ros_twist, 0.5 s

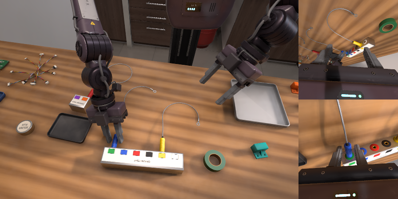R 652 -317 26, 48 18 -86, 10 96 25, 30. L 550 -23 158, 22 -53 -82, 92 39 0, 76. Camera 898 -203 562, -60 -1 -80, -2 100 0

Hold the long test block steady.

right_twist: {linear: {x: -0.036, y: -0.012, z: 0.078}, angular: {x: -0.01, y: 0.00, z: 0.00}}
right_gripper: {position: 0.043}
left_twist: {linear: {x: 0.000, y: 0.000, z: 0.000}, angular: {x: 0.00, y: 0.00, z: 0.00}}
left_gripper: {position: 0.076}
